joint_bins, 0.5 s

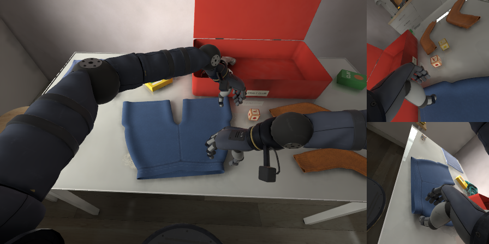R joints 99 51 -119 133 -114 35 -159, 373 -84 47, 0 0 -100, 35 94 0, 45, tips 15 17 124, 21 77 125, 4 77 125, -12 78 122, -28 80 109. L joints 84 3 -96 57 104 -47 -25, 609 -120 47, 0 0 -100, -30 95 0, 46, tips 15 -16 124, 21 -77 125, 4 -77 125, -12 -78 122, -28 -80 109. Torso joints 566. Base. Head 6 52. Camera 125 8 530, 61 6 -79, 10 -99 0

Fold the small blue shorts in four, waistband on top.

120 126 127 123 119 125 130 121 128 128 128 128 128 128 128 128 128 128 128 128 128 128 128 123 126 127 125 125 132 125 123 128 128 128 128 128 128 128 128 128 128 128 128 128 128 128 128 128 128 128 128 128
